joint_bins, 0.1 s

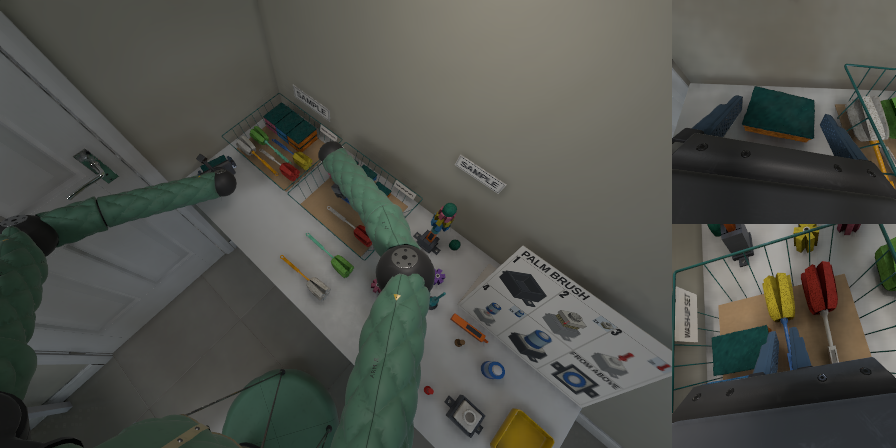R joints 74 -2 -106 45 74 -105 -21, 886 19 74, -20 -61 -77, -95 31 0, 17. L joints 44 57 -71 91 7 -81 -72, 811 602 54, 44 71 -55, 85 -53 0, 110. Torso joints 791. Base. Camera 399 -142 1040, 36 20 -91, 43 -90 -3

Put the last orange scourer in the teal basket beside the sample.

130 128 130 130 128 125 128 39 128 127 128 124 127 131 128 254 128 128 128 128
